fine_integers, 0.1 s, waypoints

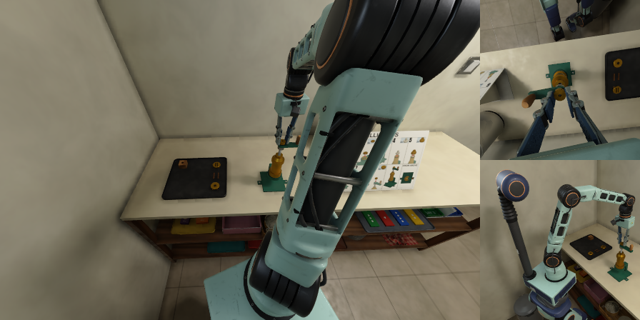R 418 -256 1094, 1 -1 -100, 21 98 -1, 26. Base. Head -22 45. Camera -4 104 1498, 66 -27 -71, -38 -93 0
41801,-25649,109423,3304,31173,-157,2588,0,0,0,-3846,7838

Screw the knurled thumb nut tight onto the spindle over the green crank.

41802,-25635,109427,13673,28188,-13,1379,-76,-38,-2,-3728,7707
